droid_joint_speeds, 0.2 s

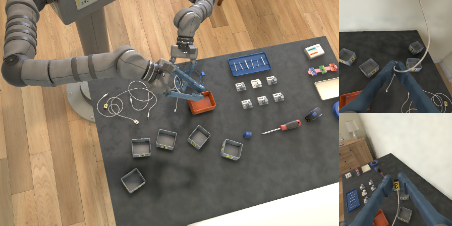R joints 106 31 -88 90 83 -43 -135, 720 15 1284, 71 61 -36, 65 -76 0, 13. L joints 57 32 -43 115 77 -89 -131, 619 49 1097, 63 -51 -58, -63 -78 0, 0. Camera 941 -390 2226, -22 28 -93, 60 80 10

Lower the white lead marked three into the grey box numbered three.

[-0.37, 0.00, 0.08, -0.48, 0.80, 0.19, -1.34, 1.00, 0.22, -0.04, 0.14, 0.02, 0.17, -0.14, 0.11, 1.00]
